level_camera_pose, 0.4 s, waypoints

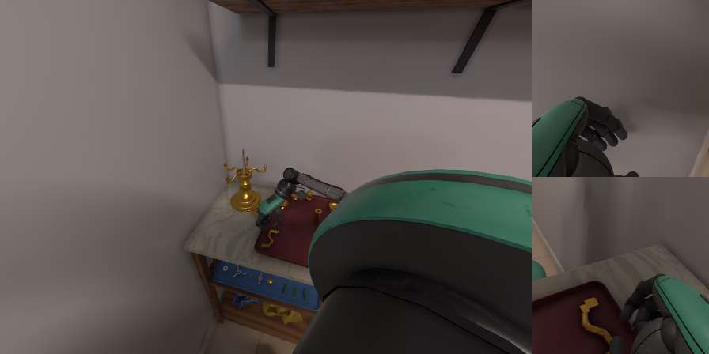R 24 557 451, 6 97 -23, -95 -1 -31, 10, tips 17 29 107, 18 64 108, 7 44 74, -10 40 66, -21 39 60. L -346 615 -73, -1 100 -5, 68 -3 -73, 39, tips 15 -20 124, 21 -74 125, 4 -74 126, -12 -75 122, -28 -76 109. Base. Head -46 34. Camera 602, 1 57 82, 100 -1 0
R506639363506597477405499469010t500500500i500500500m500500500r500500500l500500500 L414654232499600495568497427039t500500500i500500500m500500500r500500500l500500500 B500500500 E500500

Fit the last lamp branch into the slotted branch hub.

R507650357508598481406501465010
